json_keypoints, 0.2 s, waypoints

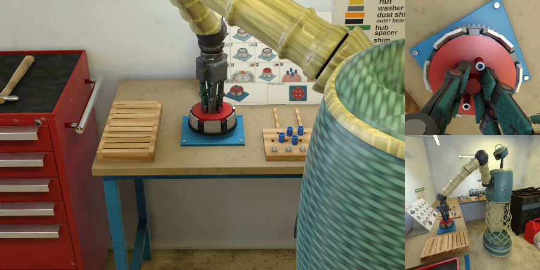R 584 -687 96, 1 1 -100, -90 44 0, 19. Base. Camera 103 688 895, 30 -80 -53, -94 -34 -3
{"arm": {"points": [583.6, -688.1, 216.5, 601.5, -695.8, 96.5, 566.9, -678.7, 96.5]}, "base": [0.0, 0.0, 0.000]}

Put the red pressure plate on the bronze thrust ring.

{"arm": {"points": [583.9, -688.4, 216.9, 608.4, -699.5, 96.9, 560.4, -675.6, 96.8]}}
